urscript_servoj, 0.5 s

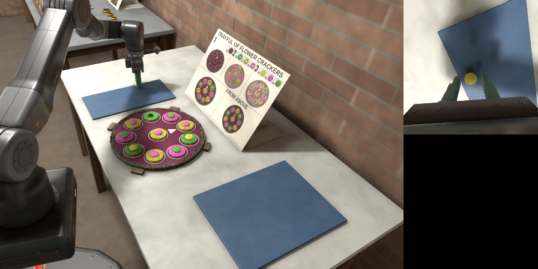R joints -65 71 40 0 69 66, 415 619 35, 0 0 -100, -1 -100 0, 44. Torso joints 465. Base. Camera 331 -606 739, 23 74 -63, 96 -26 4
servoj([-1.1412, 1.2390, 0.6974, -0.0023, 1.2022, 1.1540])
rq_move(152)
set_torso([0.465])
set_base([0.000, 0.000, 0.0000])

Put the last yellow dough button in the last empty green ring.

servoj([-1.1383, 1.2460, 0.6959, 0.0053, 1.1962, 1.1485])
rq_move(201)
